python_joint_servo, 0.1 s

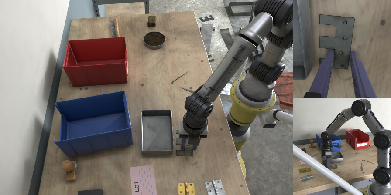R joints -36 8 27 101 0 44 -47, 305 225 12, 0 0 -100, -99 12 0, 28. Camera 445 565 775, -1 -59 -81, -100 7 -3
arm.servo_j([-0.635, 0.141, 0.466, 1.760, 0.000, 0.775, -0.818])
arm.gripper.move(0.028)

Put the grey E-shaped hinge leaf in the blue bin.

arm.servo_j([-0.635, 0.136, 0.460, 1.759, 0.000, 0.786, -0.818])
arm.gripper.move(0.000)
